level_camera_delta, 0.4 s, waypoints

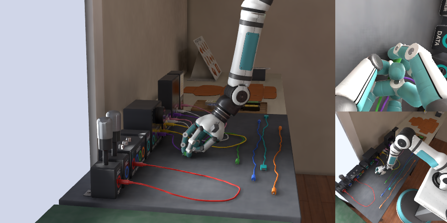R 74 508 1663, -61 78 -13, -46 -22 86, 20, tips 0 15 123, 9 -8 144, 13 14 146, 16 -11 101, 22 8 78. Base. Camera 519, 0 21 98, 100 0 0

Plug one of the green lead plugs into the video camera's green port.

R501505492497500498504t500513477i515506506m492497500r496494492l498499514 B500500500
